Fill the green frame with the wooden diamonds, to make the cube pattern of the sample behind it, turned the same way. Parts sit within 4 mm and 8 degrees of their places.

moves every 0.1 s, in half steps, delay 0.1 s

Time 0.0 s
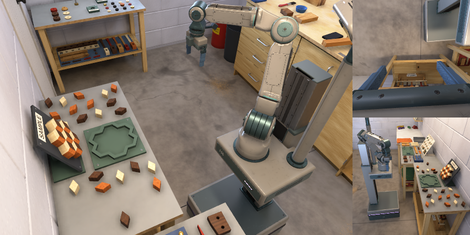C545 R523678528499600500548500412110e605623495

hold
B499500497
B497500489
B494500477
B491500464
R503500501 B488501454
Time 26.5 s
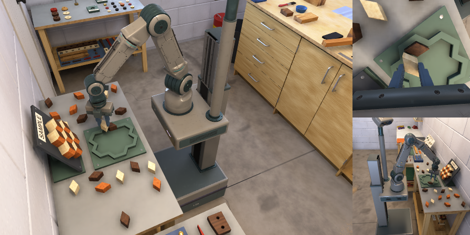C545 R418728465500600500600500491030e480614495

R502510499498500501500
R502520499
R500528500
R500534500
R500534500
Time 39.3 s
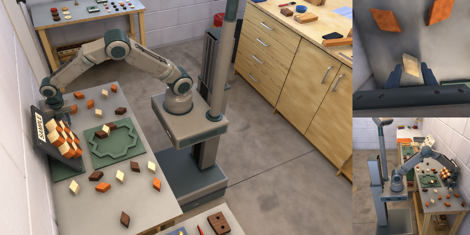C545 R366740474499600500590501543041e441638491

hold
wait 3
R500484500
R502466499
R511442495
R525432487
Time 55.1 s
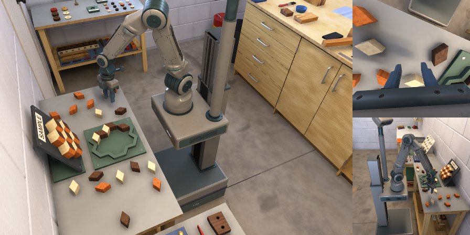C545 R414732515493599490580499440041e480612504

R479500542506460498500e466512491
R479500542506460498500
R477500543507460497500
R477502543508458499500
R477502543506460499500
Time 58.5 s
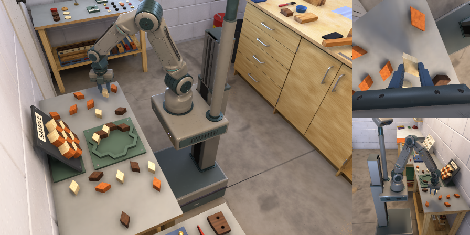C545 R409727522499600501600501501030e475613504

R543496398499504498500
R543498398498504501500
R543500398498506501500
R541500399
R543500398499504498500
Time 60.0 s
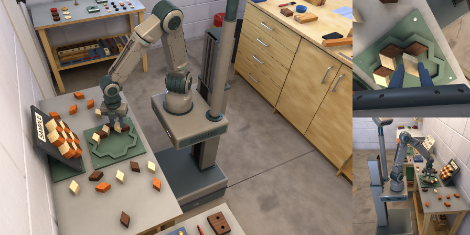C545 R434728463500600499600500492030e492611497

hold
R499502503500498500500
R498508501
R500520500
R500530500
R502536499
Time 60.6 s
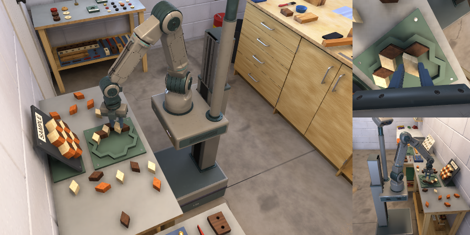C545 R434729464500600500600500492030e491612495

R500534500
R500524500
R500512500
hold
R501500502500500500510
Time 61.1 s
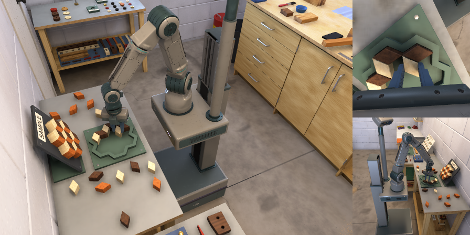C545 R434737464500600500600500492030e488614490

R501500502500500500508
hold
R500500500
hold
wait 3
R498486501
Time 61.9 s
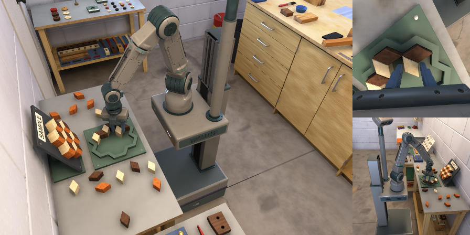C545 R434737464500600500600500492038e488614490

R499470507500502500504
R496462532500512500500
R494464561500522500500
R490478583500530500500
R491490589500534500500
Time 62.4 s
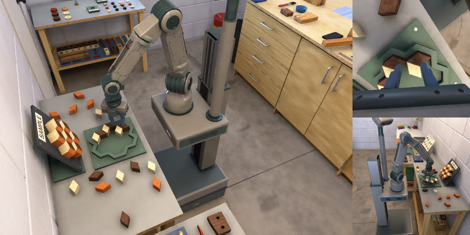C545 R433730472500600500598500482042e491611498

R491498589500536500500
R489500590502536499500
R489506590502536499500
R491512585500534500500
R494524566500532500500
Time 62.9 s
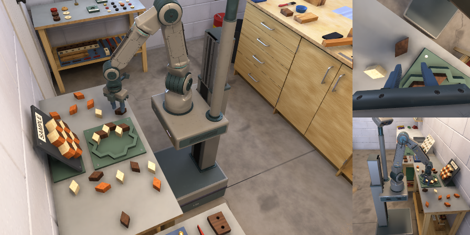C545 R431729492500600500589500455042e492609508

R495530544500528500500
R495524519502518499500
R498510505
R500500500501502502500
hold
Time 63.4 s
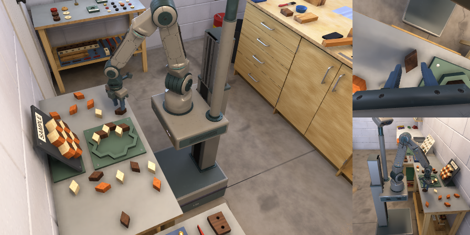C545 R429735502500600500579500439042e488610505

R500500500
hold
R500510500
R500524500500498500500e479510468
R500532500e475512463
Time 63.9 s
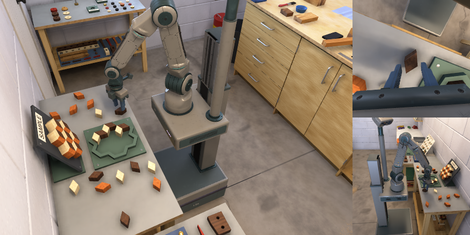C545 R430736502499600500579500438042e488610505

R500524500
R500512500
hold
hold
hold
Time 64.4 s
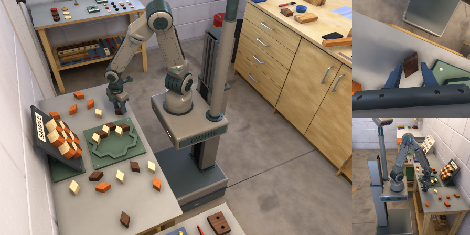C545 R429740502499600500579500439042e484612500

R500498500500500500480
hold
R500500500
hold
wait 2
R500484500500500500490
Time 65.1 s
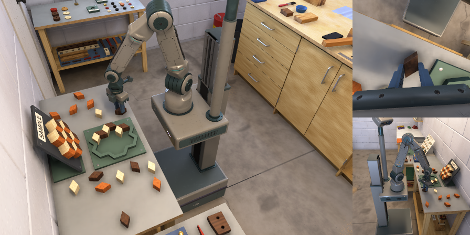C545 R429740502499600500579500439030e484612500

R499468494500502500500
R500450474500510500500
R499444448500520500500
R498452420500526500500
R500466404499528498500
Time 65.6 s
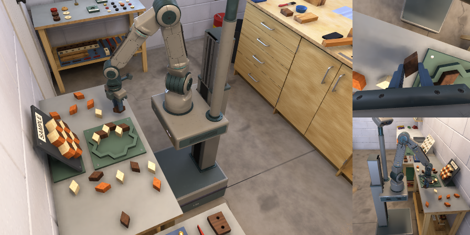C545 R429730495499600500573500432029e491610506

R500482393499528498500
R499492392500528500500
R499498392500526500500
R499502396498526501500
R498506414498528501500
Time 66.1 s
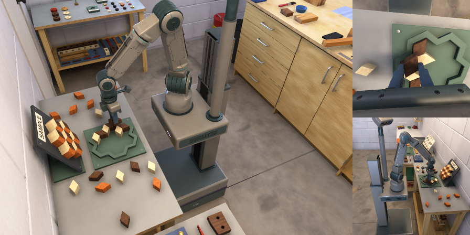C545 R429726468500600500555500417029e492611496

R500510439498526501500e501516447
R499508468500516500500
R500504489500506500500
hold
hold
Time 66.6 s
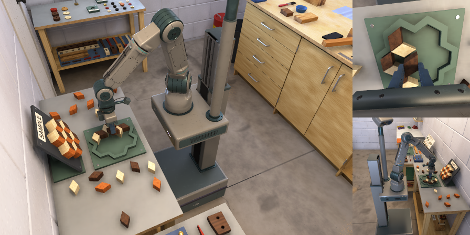C545 R429728457500600500543500410029e492614486

hold
R500504500
R501508502
R501520502
R500528500
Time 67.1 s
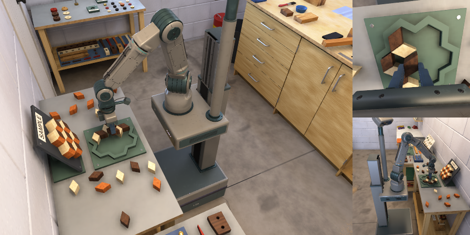C545 R429729458500600500543500410029e491614485

R500536500
R500534500497500499500
R500524500
R500512500
hold
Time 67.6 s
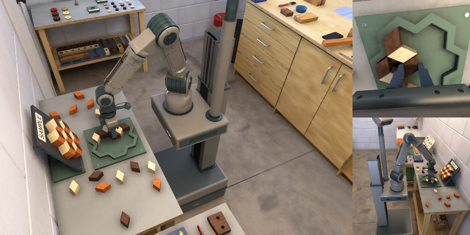C545 R429737458500600499543499410029e488617481

R500500500500500500510
R500500500500500500508
hold
hold
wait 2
R498484501
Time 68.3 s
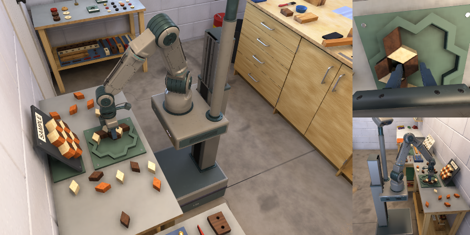C545 R429737458500600499543499409037e488617481

R497470503500498500504
R491464515500488500500
R483470527500478500500
R476480535500468500500
R474488540500462500500
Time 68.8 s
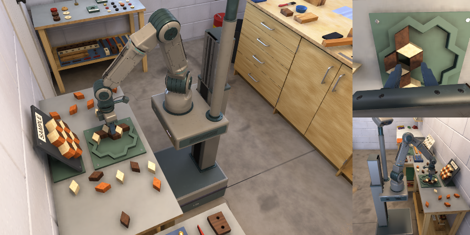C545 R427730461500600499552499414041e489615486

R472494541500460500500
R471498543503462501500
R472500541501462502500
R472500541500460500500
R473498542500460500500
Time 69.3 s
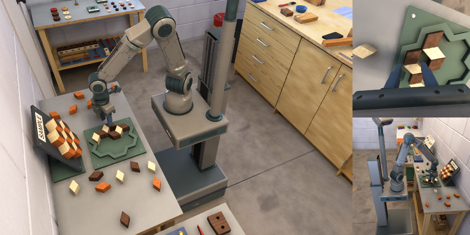C545 R420729471500600499577500437041e485614490

R473500542500460500500
R473500542500462500500
R472500541500462500500
R472500541500460500500e484504503
R472500541500460500500e482506503
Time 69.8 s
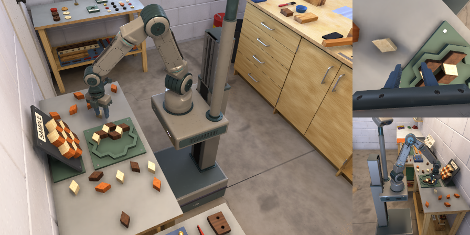C545 R413729482500600499594500467041e480614494

R473500542501460502500
R473502542501460502500
R473506542500460500500
R473512538500462500500
R477522532500466500500
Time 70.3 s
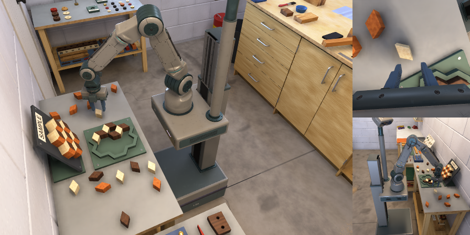C545 R406730492500600499600500501041e475616496

R484530524500470500500
R492524512500482500500
R496510506
hold
hold
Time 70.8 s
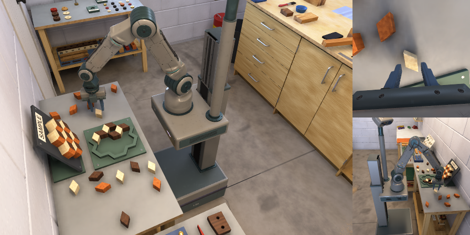C545 R403735497500600499598500518041e468618496

hold
R500516500501498502500
R500530500
R500530500
R500518500
hold
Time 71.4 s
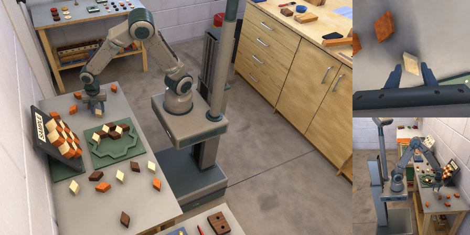C545 R403739497499600500598501519041e466619495

hold
R500500500
R500500500500500500480
hold
hold
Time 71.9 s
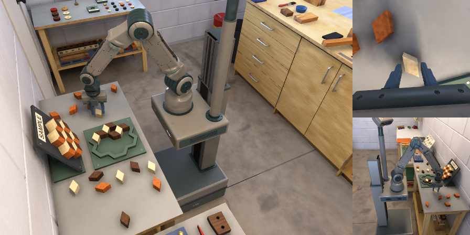C545 R403740497499600500598501519030e466619495

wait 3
R502484499
R504466494500502500500
R511450476500506500500
R521444454500510500500
R532452434500512500500
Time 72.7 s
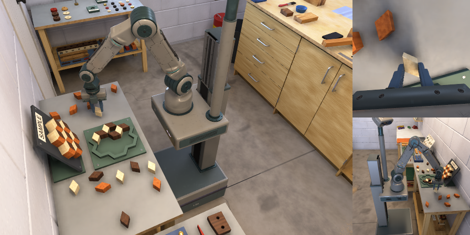C545 R404734495499600500599501517030e470617496

R540466422499512498500
R541484414499512498500e536494482
R542492412500512500500
R542496412500514500500
R543498414500514500500
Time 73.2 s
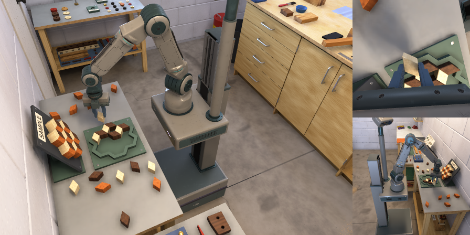C545 R413726475499600500600501507030e481614494

R541500414499512498500
R541502414499512498500
R534506428500512500500
R525512448500512500500
R514510472
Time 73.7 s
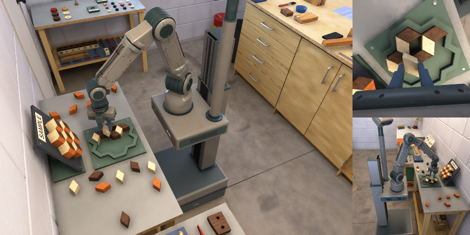C545 R423727454500600500600500495030e485615488

hold
hold
hold
R500504500
R500510500498502501500
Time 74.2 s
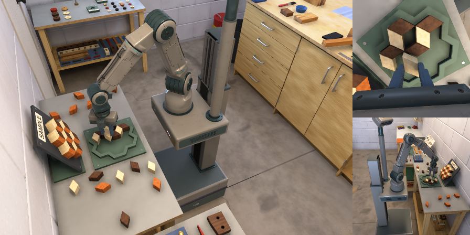C545 R425728451500600500600500492030e485616486

R500520500
R500528500
R500534500
R500534500
R501524502
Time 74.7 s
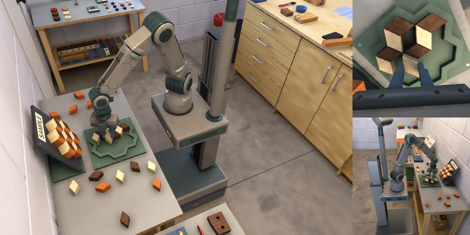C545 R425733451500600499600500491030e483617484

R501512502
R500504500
R500502500500500500510
R500502500500500500508
hold
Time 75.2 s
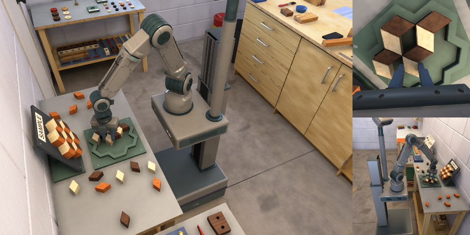C545 R425737451500600499600500491031e482618482

hold
hold
hold
R499484498
R498472490500500500504
R494470461501510502500e513502484
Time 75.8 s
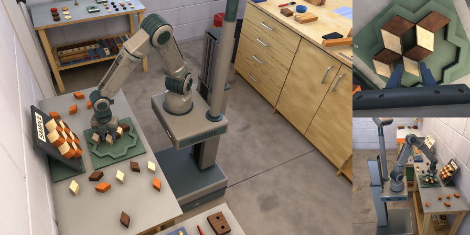C545 R425735450499600499600500491039e482618482

R491482428500520500500e507518456
R488494403502524499500
R485500395502524499500
R484500393500526500500
R485500391498526501500
